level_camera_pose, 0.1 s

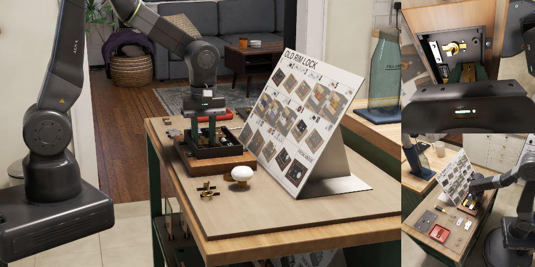R -3 478 1383, 0 100 0, -98 0 -21, 33. Base. Camera 542, -1 31 95, 100 2 0
R499620596500600500402500479033 B500500500

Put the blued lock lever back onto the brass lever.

R499619596500600500402500479043
